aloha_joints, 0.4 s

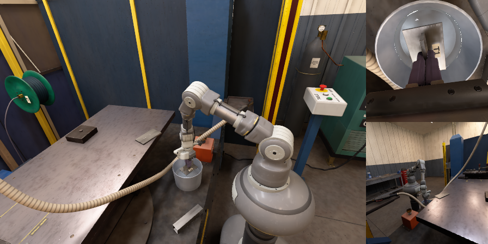R joints 10 61 -18 105 47 22 -121, 449 -192 140, 0 0 -100, -84 55 0, 6. Torso joints 87. Camera 179 644 983, 28 -81 -52, -95 -29 -6
[0.183, 1.069, -0.309, 1.827, 0.815, 0.379, -2.106, 0.06, 0.087]

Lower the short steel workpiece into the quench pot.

[0.232, 1.214, -0.245, 1.736, 0.875, 0.305, -2.161, 0.00, 0.087]
